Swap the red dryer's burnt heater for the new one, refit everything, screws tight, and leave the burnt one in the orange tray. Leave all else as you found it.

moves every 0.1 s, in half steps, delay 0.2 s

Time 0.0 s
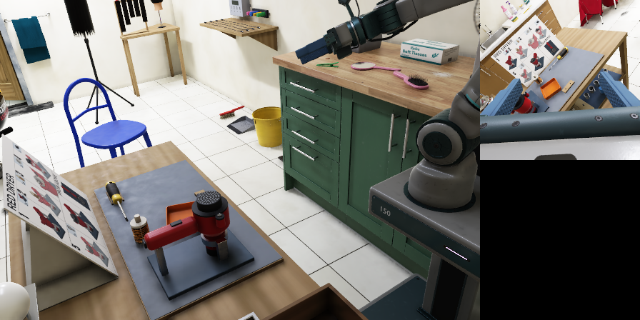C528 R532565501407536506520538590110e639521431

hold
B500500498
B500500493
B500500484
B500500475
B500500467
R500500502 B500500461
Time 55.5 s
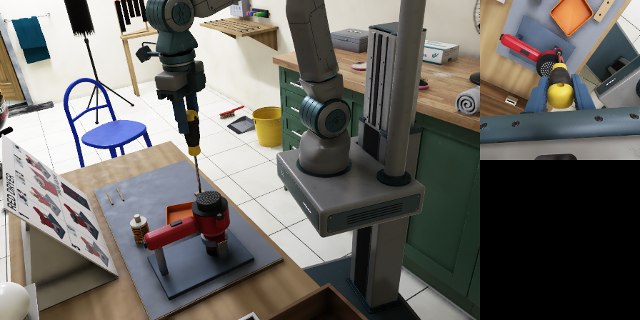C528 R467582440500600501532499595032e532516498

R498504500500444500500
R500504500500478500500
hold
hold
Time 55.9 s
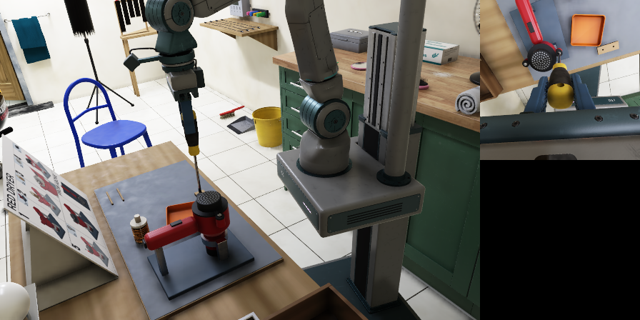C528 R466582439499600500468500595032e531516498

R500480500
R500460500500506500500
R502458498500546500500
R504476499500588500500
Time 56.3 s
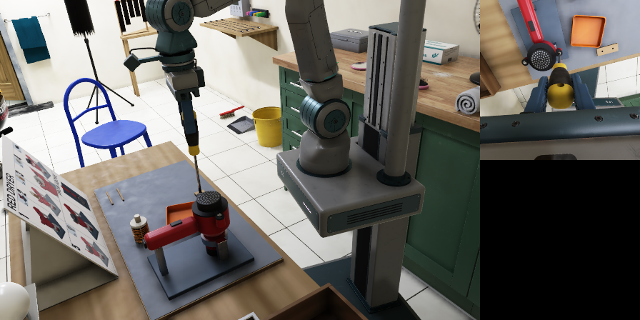C528 R466581439499600500468500595032e531516498

R505492495500612500500
R507498493500616500500
R510498488500616500500
R511498486500618500500
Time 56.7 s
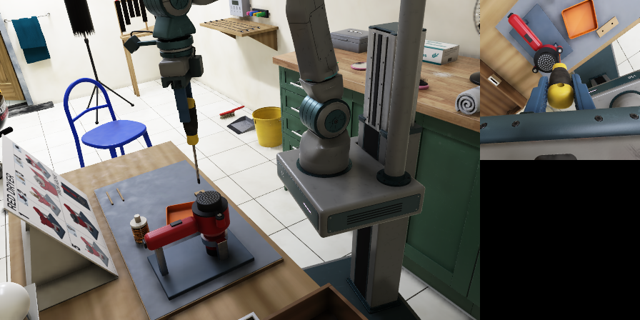C528 R467575439500600500519500598032e532516498

R512500482500618500500
R514500478500618500500
R515500474500618500500
R517500473500618500500
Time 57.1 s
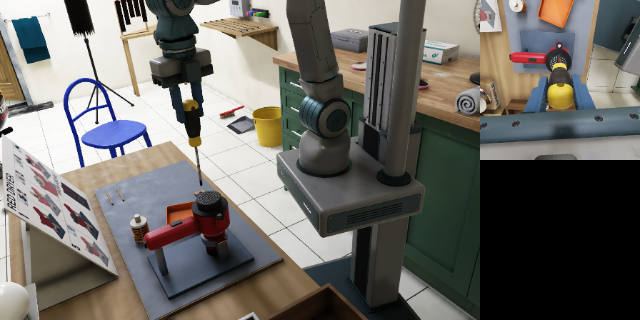C528 R470575435501600500591499542032e532516496

R517500473500616500500
R515500472500616500500
R516500470500618500500
R514500468500618500500
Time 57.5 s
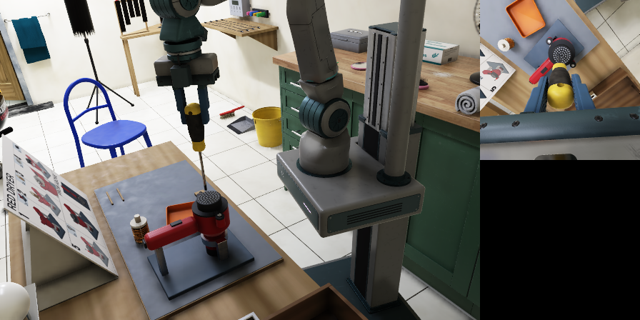C528 R473575430501600500596499471032e532516495

R514498470500618502500
R513498472500618502500
R513500476500618502500
R508500477498616500500
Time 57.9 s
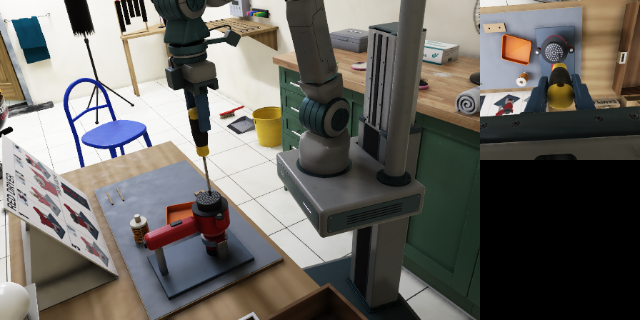C528 R475575424501600500542499409032e531517492

R508500479498616500500
R508500481500618500500
R507500485500618502500
R502498490500618502500
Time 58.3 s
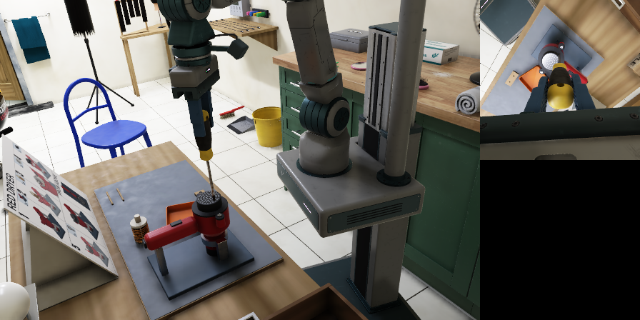C528 R478575419500600499451499413032e531517488

R501498494500618502500
R501500496500610500500
R500500498500570500500
R500500500500528500500
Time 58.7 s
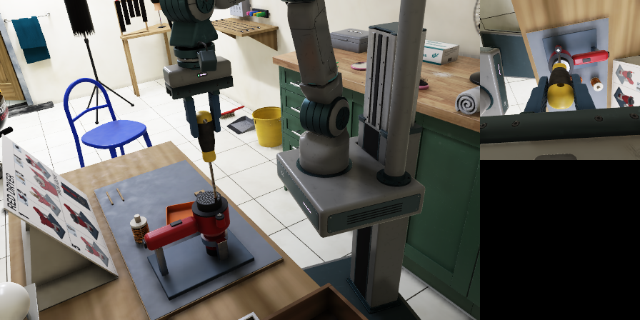C528 R478575417499600500405499468032e532518487

hold
hold
R501520504
R501540506
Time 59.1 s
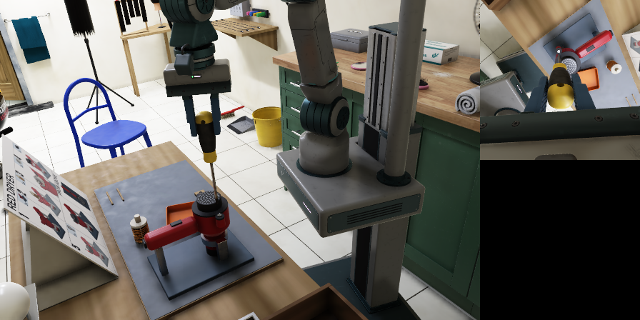C528 R478575417499600500400499500032e532518486

R501544504
R500530500500492500500
R502514500500450500500
R502506500500406498500
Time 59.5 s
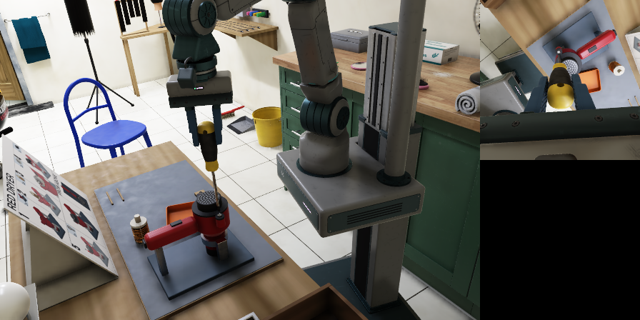C528 R479581417499600500400499499032e532518487

R500508498500380498500
R502508498502374498500
R502504498502372498500
R502504500502374498500
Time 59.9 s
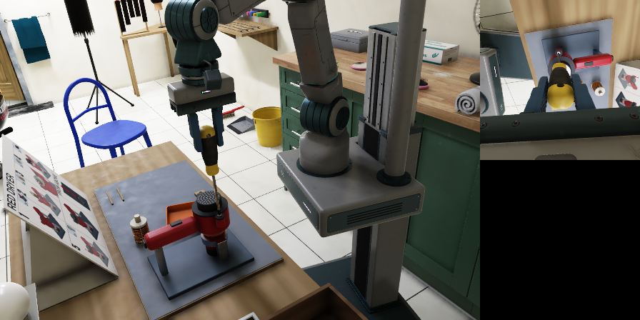C528 R479582417499600499415499447032e532518488

R502504500502374498500
R502504502500374498500
R502504502502372498500
R502504502502372498500
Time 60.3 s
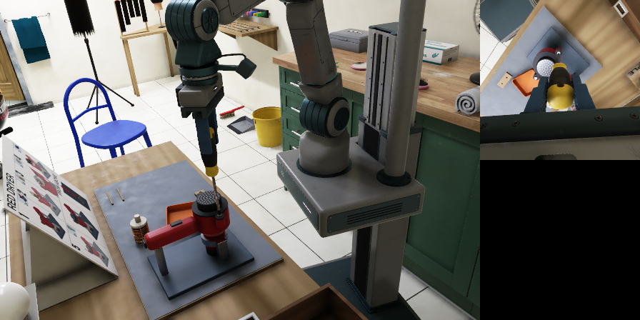C528 R479582417500600499488499401032e531518488

R502504502502374498500
R499504504502374498500
R499504504502374498500
R499504504502374500500
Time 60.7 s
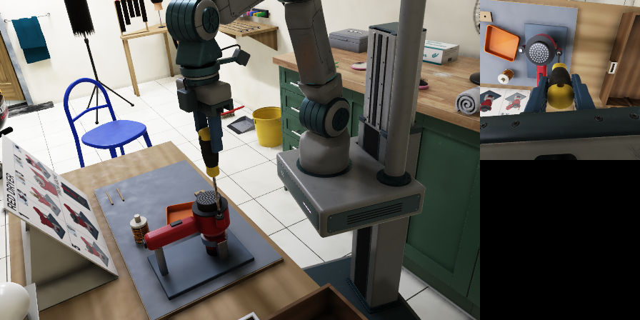C528 R480582417500600499571500429032e530518489

R499504504500374500500
R498504502500372500500
R498504502502372498500
R498504500502374500500
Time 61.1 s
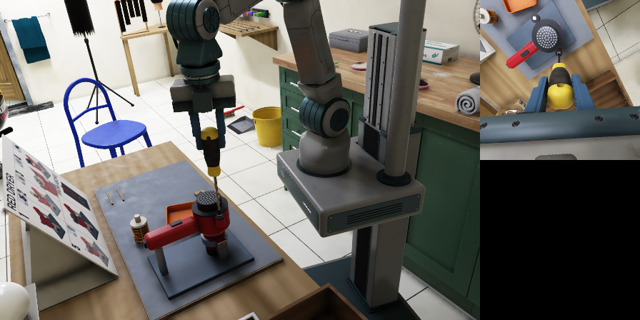C528 R480582418500600500599500511032e529518490

R498504502500374500500
R496504501500374500500
R496504499500374498500
R496504499500382500500
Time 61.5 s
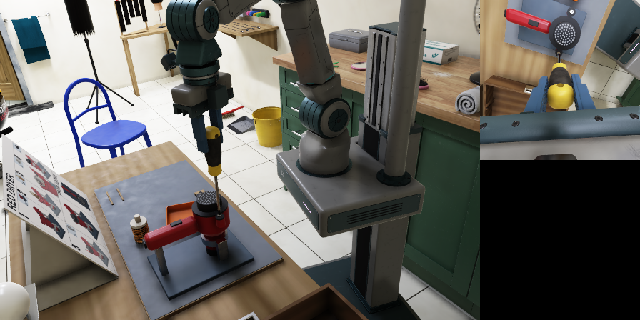C528 R480582418500600500553500585032e527518491

R498504500500422500500
R500504500500468500500
hold
hold
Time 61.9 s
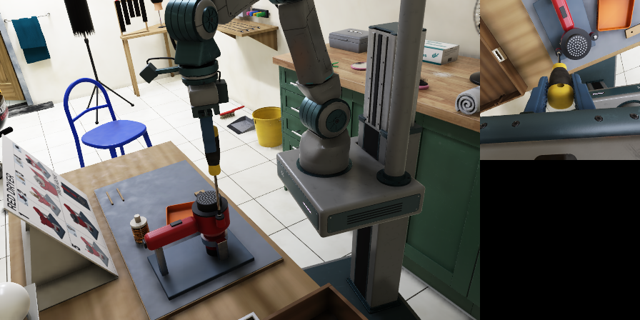C528 R479582418500600500480500598032e525518492

R500496500
R500488500500508500500
R502488500500550500500
R504494499500596500500
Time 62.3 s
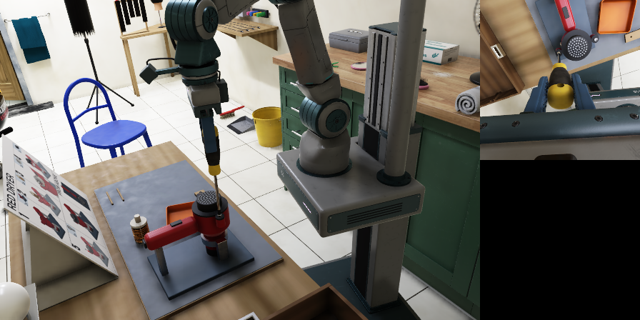C528 R479582418500600500477500597032e525518492

R502498498500620500500
R502498498500624502500
R502498498500624502500
R502500498500626500500
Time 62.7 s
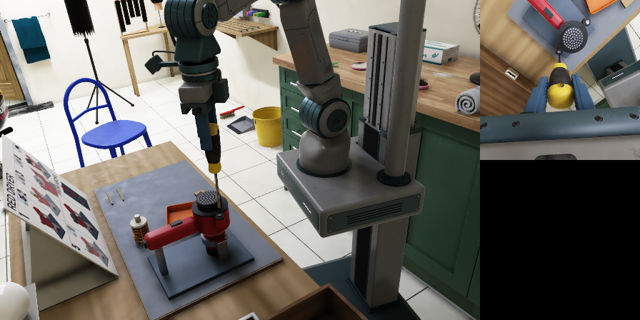C528 R479581418500600500543500590032e527518491

R500500498500626500500
R498500498500626500500
R500498498500624500500
R498500498500624500500
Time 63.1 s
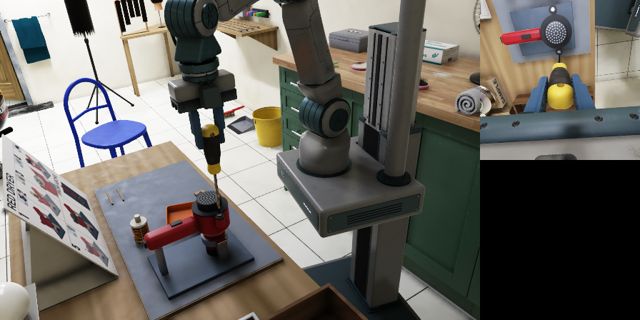C528 R480581417500600500594500534032e528518490

R498500500500626502500
R498500500500626502500
R498498500500626502500
R498498500500626500500
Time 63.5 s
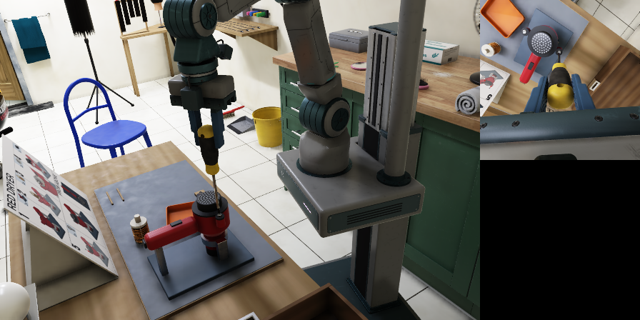C528 R479581417501600500585500448032e529518489

R498500500498626500500
R498500502498626502500
R498500502500624502500
R498500502500624500500
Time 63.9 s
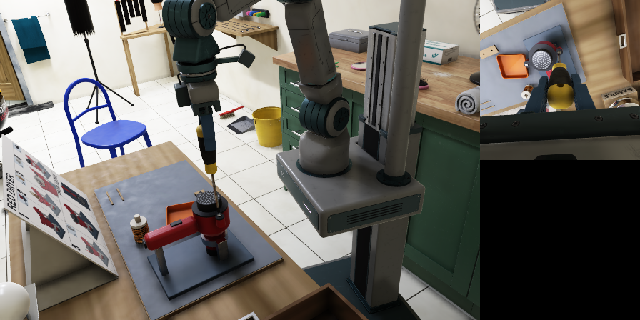C528 R479581417500600499501499400032e531518488

R498500502500626500500
R499498504500626500500
R501498504500626502500
R502500502500618502500
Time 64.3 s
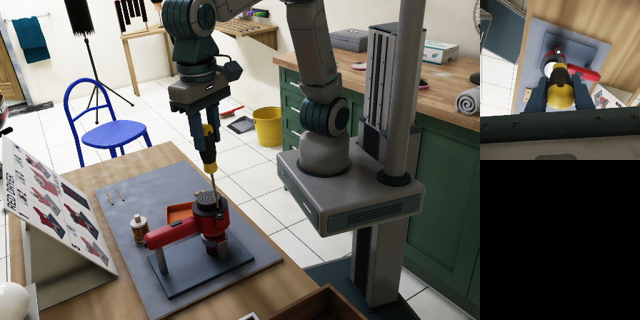C528 R478581417500600500422500437032e532518487

R500500502500576502500
R500500502500530500500
hold
hold
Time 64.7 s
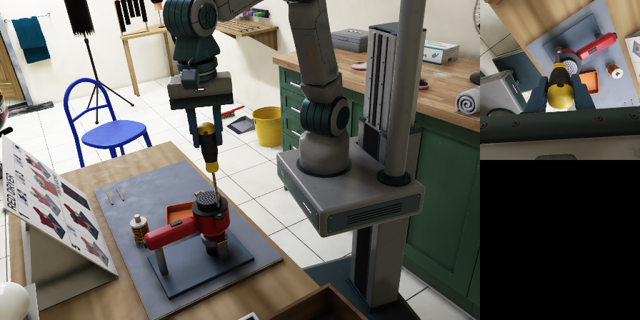C528 R479581417499600500400499497032e532517487

R500508500
R500516500500492500500
R500512498500450500500
R500506498500404498500
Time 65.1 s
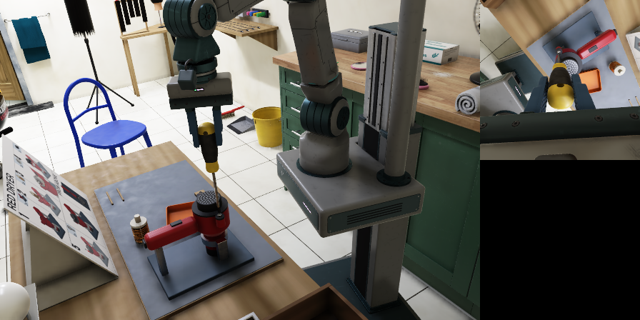C528 R479581418500600500400500500032e532517487

R500506498500380498500
R500506498500374498500
R502506498502372498500
R500506498502372498500
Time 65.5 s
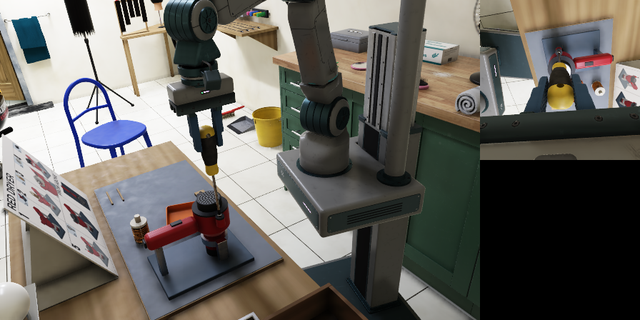C528 R479582417500600499415499447032e532518487

R500506498502374498500
R502506500500374498500
R502506500500372498500
R502506500502372498500
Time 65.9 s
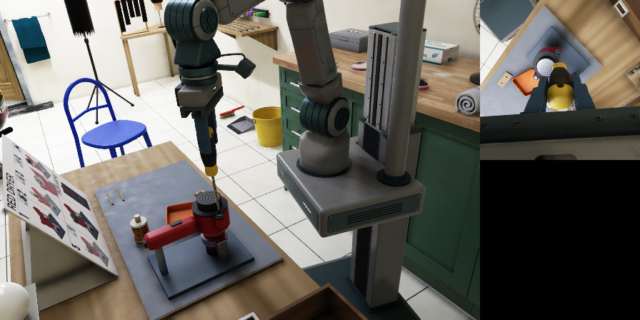C528 R479582417500600499488499401032e531518488

R502506500502374498500
R502506502502374498500
R502506502500372498500
R500506502500372498500
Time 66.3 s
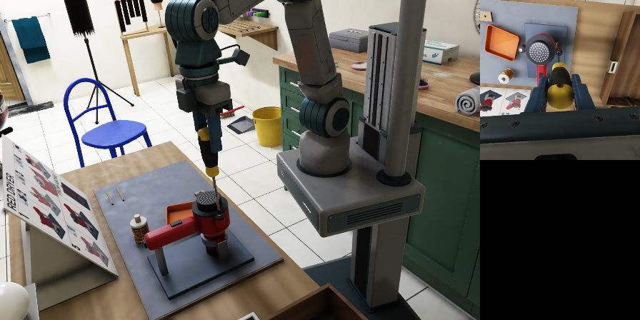C528 R480582417500600500570500429032e530518489

R500506502502372498500
R500506502502374500500
R499506504500374500500
R497506504500374498500
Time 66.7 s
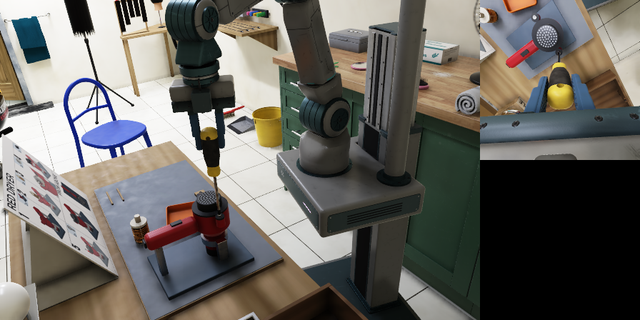C528 R480582417500600500599500511032e528518490

R498506502500372498500
R498506502502372500500
R498506502500372500500
R496506501500382500500
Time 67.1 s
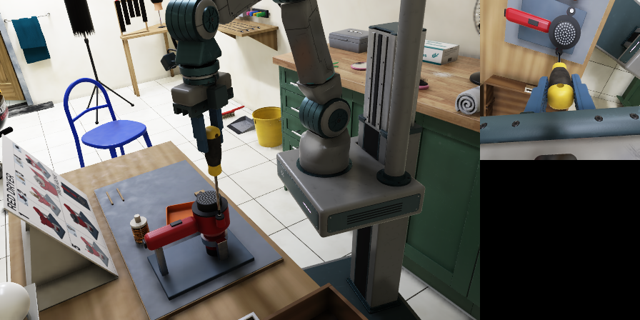C528 R480582418500600500553500585032e527518491

R496506499500422500500
R498506500500468500500
hold
hold
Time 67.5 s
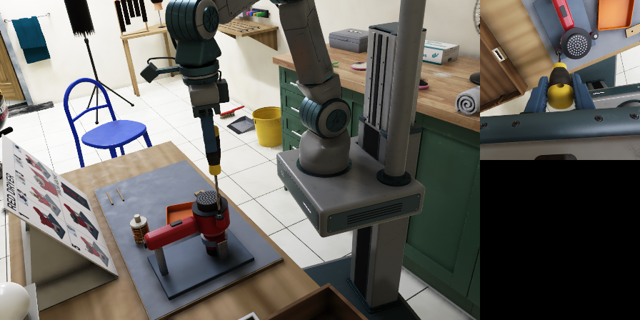C528 R479582418500600500478500597032e526518492

R498496500
R498490500500508500500
R502488500500550500500
R504494501500596500500
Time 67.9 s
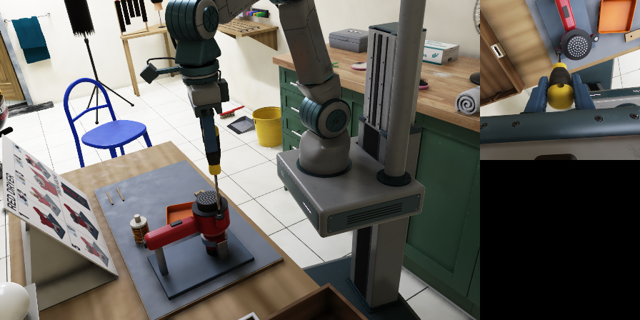C528 R479582418500600500477500597032e526518492

R505498497500620502500
R503500496500624502500
R501500496500624500500
R500500498500624500500
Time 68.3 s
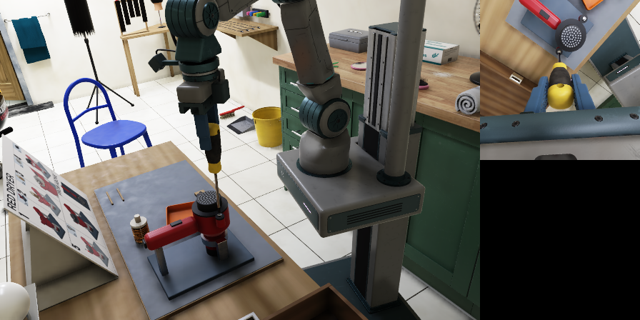C528 R480581417500600500553500585032e528518491

R498500498500626500500
R498498498500626502500
R498498498500626502500
R496500497500626500500
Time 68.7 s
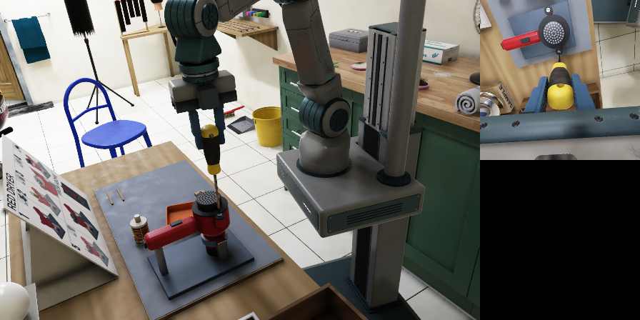C528 R480581417500600500597500523032e528518490

R496500499498626500500
R496500501500624502500
R498498502500624502500
R498498502500626500500
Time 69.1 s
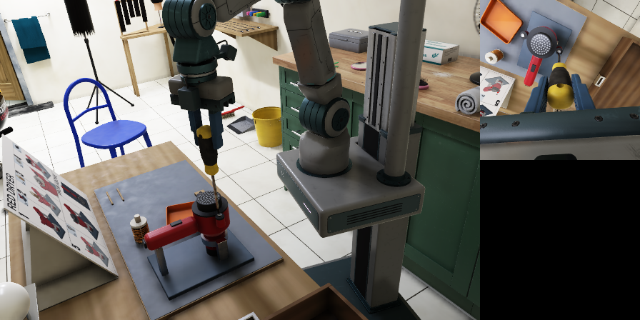C528 R479581417500600500579500438032e529518489

R498500502498626500500
R497500504500626500500
R499500504500626502500
R500500502500626502500
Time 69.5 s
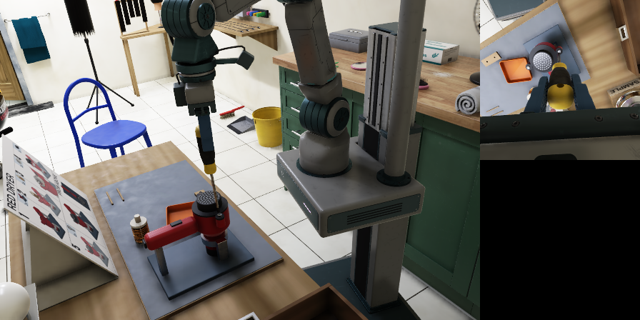C528 R478581417500600500501500400032e530518488

R499498504500624502500
R499498504500624500500
R501500504500626500500
R502500502500618502500
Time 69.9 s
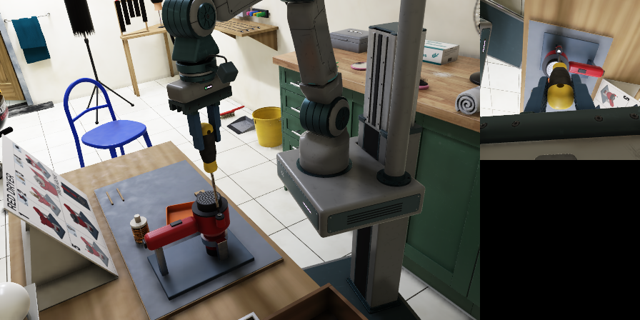C528 R478581418500600500416500446032e532518487

R502500502500576502500
hold
R500500500500506500500
R500498500
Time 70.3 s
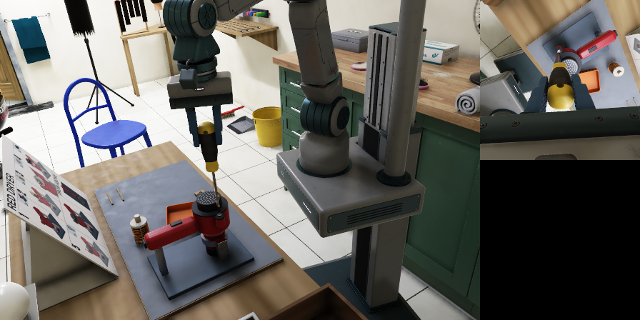C528 R479581418500600500400500499032e533517487

hold
hold
hold
R500510500
R502518500500492500500
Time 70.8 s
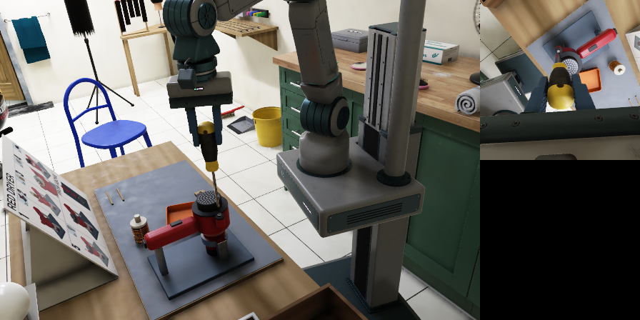C528 R479581418500600500400500500032e533517487

R500514498500450498500
R498508498500404498500
R499508496502380498500
R500506498500374498500
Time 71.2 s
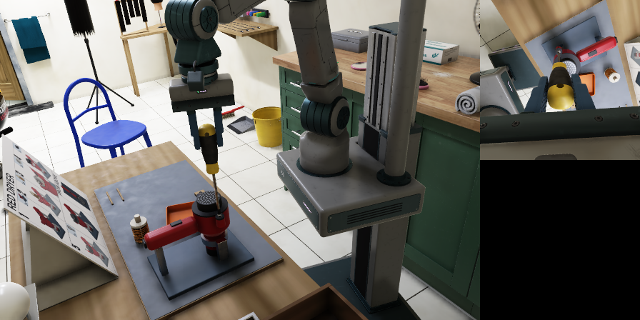C528 R478582418499600500406499467032e532517487

R500506498500372498500
R500506498503374496500
R503506496502374498500
R502506498502374498500
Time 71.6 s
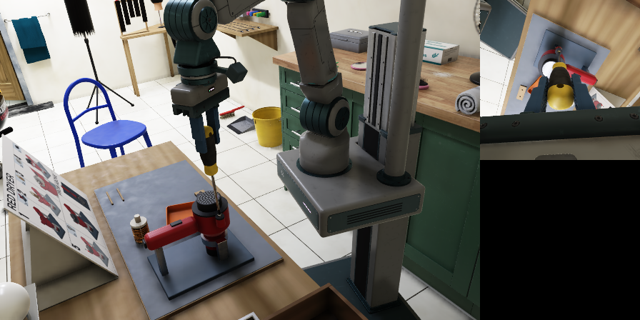C528 R479582417500600499467499406032e531518488

R502506500502372498500
R502506500502372498500
R502506500502374498500
R502506500502374498500
